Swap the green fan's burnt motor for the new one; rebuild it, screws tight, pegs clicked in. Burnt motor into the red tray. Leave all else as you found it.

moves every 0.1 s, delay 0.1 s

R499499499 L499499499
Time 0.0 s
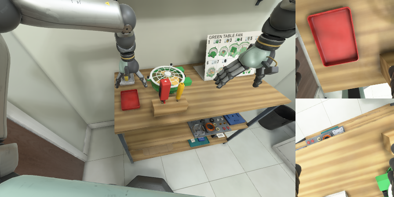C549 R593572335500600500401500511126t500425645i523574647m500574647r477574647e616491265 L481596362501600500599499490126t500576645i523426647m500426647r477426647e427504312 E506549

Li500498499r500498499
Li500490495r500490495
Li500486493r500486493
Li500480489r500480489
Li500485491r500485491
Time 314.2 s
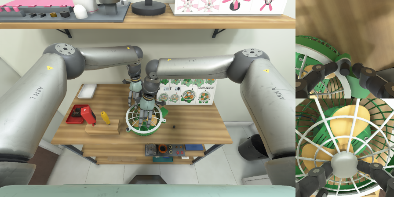C550 R498638338485599496500496400032t500474644i523578645m500524645r477578645e574544319 L488639369508599489545507589021t500520645i523418643m500481647r477417643e442541319 E500550

Li500486492r500487491
Li500489493r500488491
Li500490493r500491493
Li500493494r500493495
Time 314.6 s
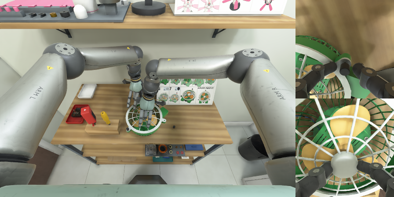C550 R498638338485599496500496400032t500474644i523578645m500524645r477578645e574544319 L488639369508599489545507589022t500521645i523403634m500481647r477401632e442541319 E500550

hold
Li500498498r500499499
hold
Li500497498
Li500496496r500498498
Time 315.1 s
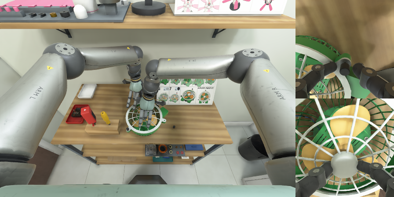C550 R498638338485599496500496400032t500474644i523578645m500524645r477578645e574544319 L488639369508599489545507589022t500521645i523400632m500481647r477399631e442541319 E500550

Li500498498
L499498500
L499494499
L500491499
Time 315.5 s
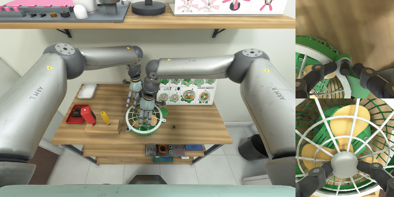C550 R498638338485599496500496400032t500474644i523578645m500524645r477578645e574544319 L488639369508599489545507589022t500521645i523398629m500481647r477399631e442540319 E500550

L500490500
L500493500
L500497499
hold
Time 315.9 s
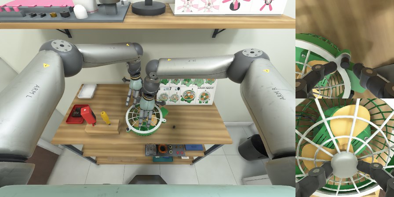C550 R498639339485599496500496400032t500474644i523578645m500524645r477578645e574544319 L488635369508599489545506589022t500521645i523398629m500481647r477399631e442538319 E500550

hold
Lt500498500m500502500r500498498
Lt500495500m500505500
Lt500495500m500505500
Lt500495500m500505500
Lt500495500m500505500
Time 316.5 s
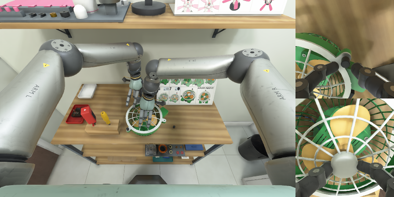C550 R498638338485599496500496400032t500474644i523578645m500524645r477578645e574544319 L488635369508599489545507589014t500517645i523398629m500485647r477400631e442538319 E500550

Lt500495500m500505500
Lt500495500m500505500
Lt500495500m500506500
Lt500495500m500506500
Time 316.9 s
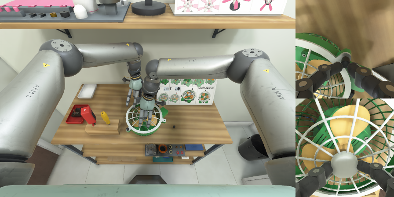C550 R498638338485599496500496400032t500474644i523578645m500524645r477578645e574544319 L488635369508599489545507589004t500512645i523398629m500490647r477400631e442538319 E500550

Lt500495500
Lt500495498i500501501m500509496r500498498
Lt500493497i500504503m500511495r500500499
Lt500496498i500506505m500507497r500502502
